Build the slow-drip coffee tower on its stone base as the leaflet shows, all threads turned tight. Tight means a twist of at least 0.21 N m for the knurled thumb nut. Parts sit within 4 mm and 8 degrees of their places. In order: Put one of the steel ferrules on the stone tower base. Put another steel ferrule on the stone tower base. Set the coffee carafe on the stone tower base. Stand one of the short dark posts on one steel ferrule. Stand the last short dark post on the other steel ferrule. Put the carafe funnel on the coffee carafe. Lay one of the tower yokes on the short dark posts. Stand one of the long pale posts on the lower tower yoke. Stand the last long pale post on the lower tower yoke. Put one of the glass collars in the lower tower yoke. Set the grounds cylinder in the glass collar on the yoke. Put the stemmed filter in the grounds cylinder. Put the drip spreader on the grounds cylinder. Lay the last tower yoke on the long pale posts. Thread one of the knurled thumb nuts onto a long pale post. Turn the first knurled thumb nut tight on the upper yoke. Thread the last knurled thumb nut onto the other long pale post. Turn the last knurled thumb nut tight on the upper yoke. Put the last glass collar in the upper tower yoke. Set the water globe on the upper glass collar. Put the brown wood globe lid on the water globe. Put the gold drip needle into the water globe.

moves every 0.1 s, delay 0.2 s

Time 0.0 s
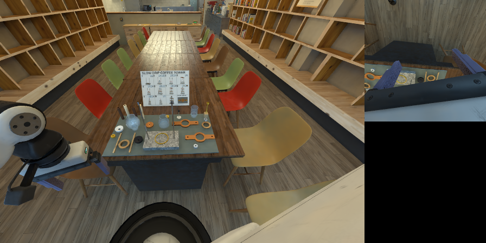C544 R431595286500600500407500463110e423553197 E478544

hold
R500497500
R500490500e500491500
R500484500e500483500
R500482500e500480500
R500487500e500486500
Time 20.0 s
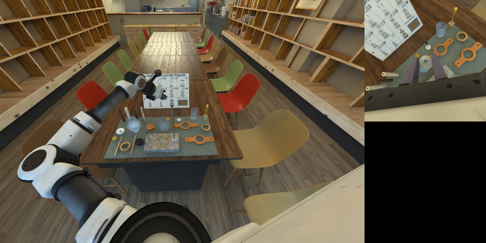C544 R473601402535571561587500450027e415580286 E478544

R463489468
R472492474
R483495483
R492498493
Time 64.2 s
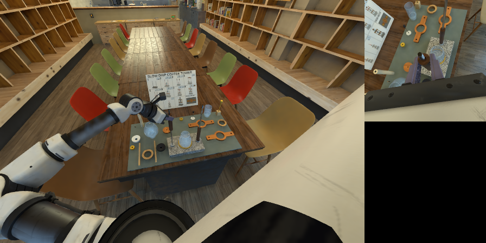C546 R488616365553572545564500423020e404579264 E468546

R500539500
R500538500
R500538500
R500537500
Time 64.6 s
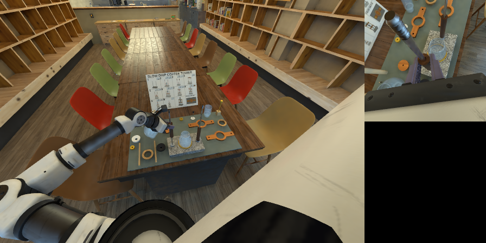C546 R488632365553572545564500424020e405587264 E468546

R500534500
R500525500
R500516500
hold
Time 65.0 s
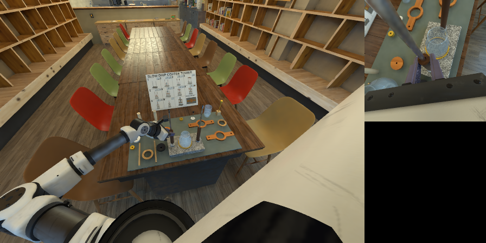C546 R487647365553572545565500424020e406594264 E468546

R500502500
hold
hold
R500502500500500500513
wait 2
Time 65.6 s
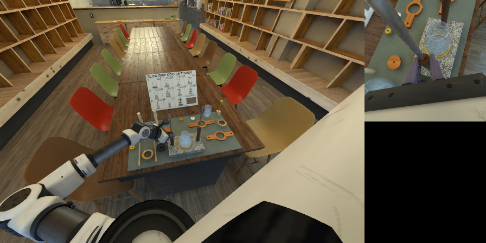C546 R487651366553572545565500424020e406596264 E468546

hold
hold
hold
R497495497
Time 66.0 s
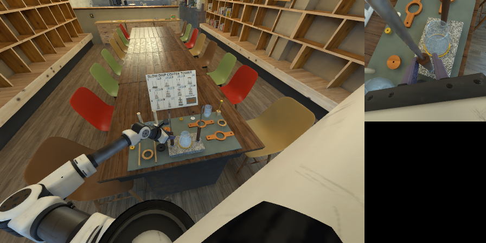C546 R487651365553572545565500424033e406596264 E468546

R491488493
R485483490
R482483490499499501500
R474488493498496502540
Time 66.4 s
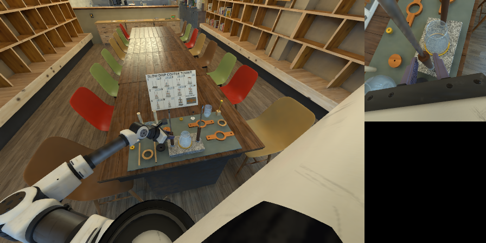C546 R485648364553572545565500424033e405595262 E468546

R463496498497493503540
R453503502496489503540
R447506505496487504540
R446510507495486505540
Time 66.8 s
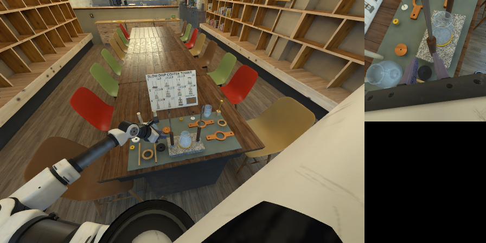C546 R473645362548575546570500428033e403591255 E468546

R446514508494485505540
R448518510493484505540
R450522512493483504527
R453526515493484504500
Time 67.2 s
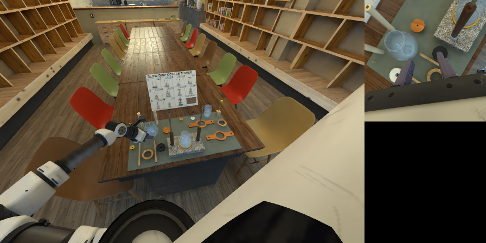C546 R451649364533581549583499444057e403587251 E468546

R456529517493484504500
R461531521493485504500
R466532525493486503500
R474529526495489502500
